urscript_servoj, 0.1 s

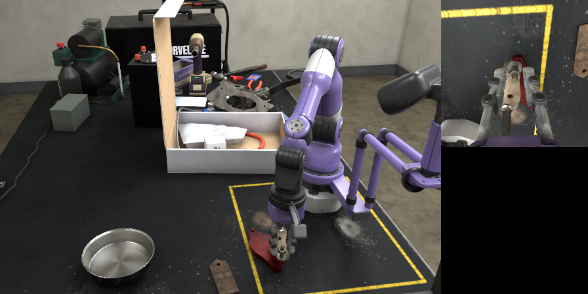R joints -56 18 111 0 51 146, 168 253 72, 0 0 -100, 100 0 0, 22. Camera 385 883 658, -12 -87 -48, -99 14 0
servoj([-0.9839, 0.3192, 1.9374, -0.0029, 0.8880, 2.5535])
rq_move(188)

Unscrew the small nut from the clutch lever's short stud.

servoj([-0.9884, 0.3178, 1.9395, 0.0040, 0.8855, 2.8128])
rq_move(222)
